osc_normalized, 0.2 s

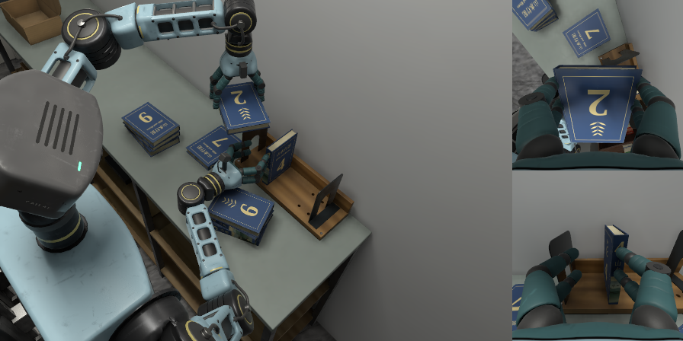R 557 102 929, 100 0 0, 0 -100 0, 50, tips 18 -33 131, 19 33 131, -19 33 131, -19 -33 131. L 556 183 1090, 1 0 -100, 89 -45 1, 99, tips 19 57 132, 19 -58 132, -19 -58 132, -19 58 133. Base. Camera 34 -370 1748, 47 41 -78, 72 -69 7

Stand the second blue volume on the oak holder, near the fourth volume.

[-0.100, -0.029, 0.000, 0.088, 0.013, 0.020, 0.11, 0.000, 0.000, 0.000, 0.000, 0.000, 0.000, 0.000, 0.000, 0.000, 0.000, 0.000, 0.000, -0.060, -0.152, 0.003, -0.002, -0.002, 0.450, -0.51, 0.000, 0.000, 0.000, 0.000, 0.000, 0.000, 0.000, 0.000, 0.000, 0.000, 0.000, 0.000, 0.000, 0.000, 0.000]
